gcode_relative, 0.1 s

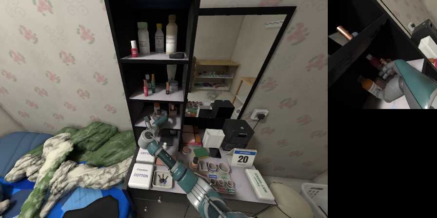R 697 -140 563, 100 0 -8, 0 -100 2, 36, tips 15 21 125, 24 72 126, 6 72 126, -10 40 63, -21 39 57. Base. Head -15 34. Camera 139 -25 977, 80 -21 -56, -26 -97 0

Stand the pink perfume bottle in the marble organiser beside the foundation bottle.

G91 G1 X0.0 Y0.0 Z0.0 A0.0 B0.0 C0.0 S36.2
M100 (ring) 0.0 0.0 1.3
M100 (little) -0.3 0.1 0.9
